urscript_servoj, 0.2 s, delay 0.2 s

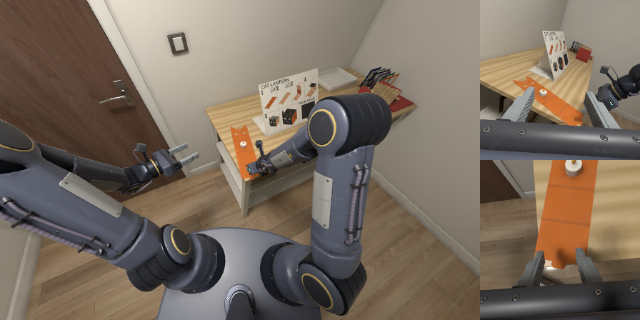R joints -36 46 -20 118 153 5 18, 468 -21 78, 42 27 -87, 49 -87 -3, 46. L joints 35 15 -9 133 86 69 31, 410 236 252, 73 -67 -16, -63 -75 20, 74. Torso joints 516. Base. Camera 44 8 739, 57 5 -82, 9 -100 0
servoj([-0.6196, 0.8081, -0.3503, 2.0559, 2.6762, 0.0806, 0.3082]) # right
rq_move(148) # right
servoj([0.6030, 0.2587, -0.1561, 2.3217, 1.5060, 1.2026, 0.5383]) # left
rq_move(82) # left
set_torso([0.516])
set_base([0.000, 0.000, 0.0000])

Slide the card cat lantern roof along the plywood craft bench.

servoj([-0.8336, 0.9283, -0.5016, 2.0237, 2.8642, 0.0041, 0.4781]) # right
servoj([0.6346, 0.4948, -0.1192, 2.3266, 1.5359, 1.3378, 0.0297]) # left
rq_move(194) # left
set_base([0.000, 0.000, 0.0004])
